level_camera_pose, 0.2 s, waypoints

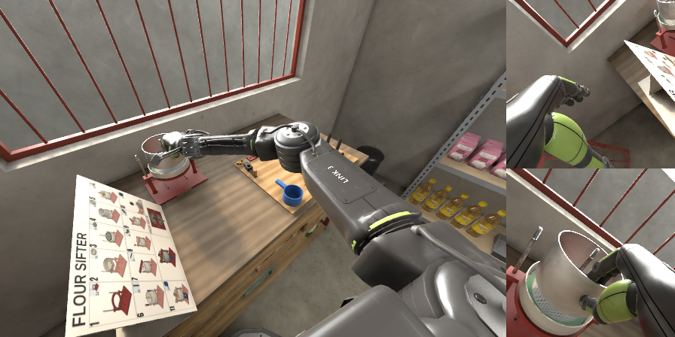R -303 434 557, -33 89 31, -59 -45 67, 0, tips 15 39 124, 24 53 125, 6 54 125, -10 43 56, -22 42 51. L -460 226 90, 0 100 1, 57 1 -82, 96, tips 15 12 123, 21 -106 124, 4 -106 125, -13 -107 122, -28 -104 102. Base. Head -25 42. Camera 640, 0 67 74, 100 0 0
R424608389467589531441455567000t500500500i500500500m500500500r500500500l500500500 L385556272500600501557501418096t500500500i500500500m500500500r500500500l500500500 B500500500 E500500

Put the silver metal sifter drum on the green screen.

R424614389466589532442454567000t504520492i498491496m499488493
